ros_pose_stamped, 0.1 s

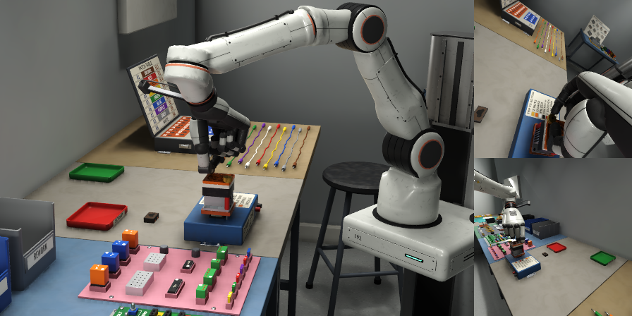R 523 -219 956, 0 0 -100, -94 -34 0, 4, tips 15 49 154, 27 85 155, 9 63 90, -14 59 80, -31 59 72. Base. Camera 1480 871 1434, -66 -69 -29, -73 69 1
pose: {position: {x: 0.5233, y: -0.2189, z: 0.9556}, orientation: {x: 0.818, y: -0.576, z: 0.000, w: 0.002}}
gripper: {position: 0.0038}
thumb: {thumb_x: 0.0154, thumb_y: 0.0486, thumb_z: 0.1542}
index: {index_x: 0.0267, index_y: 0.0849, index_z: 0.1551}
middle: {middle_x: 0.0092, middle_y: 0.0625, middle_z: 0.0899}
ring: {ring_x: -0.0141, ring_y: 0.0592, ring_z: 0.0797}
little: {little_x: -0.0311, little_y: 0.0594, little_z: 0.0719}
base: {forward: 0.0000, left: 0.0000, turn_left: 0.000}

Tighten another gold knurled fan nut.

pose: {position: {x: 0.5235, y: -0.2190, z: 0.9627}, orientation: {x: 0.820, y: -0.573, z: -0.001, w: 0.001}}
gripper: {position: 0.0118}
thumb: {thumb_x: 0.0183, thumb_y: 0.0406, thumb_z: 0.1542}
index: {index_x: 0.0257, index_y: 0.0929, index_z: 0.1551}
middle: {middle_x: 0.0092, middle_y: 0.0615, middle_z: 0.0949}
ring: {ring_x: -0.0141, ring_y: 0.0592, ring_z: 0.0837}
little: {little_x: -0.0311, little_y: 0.0594, little_z: 0.0749}
base: {forward: -0.0001, left: 0.0001, turn_left: 0.000}
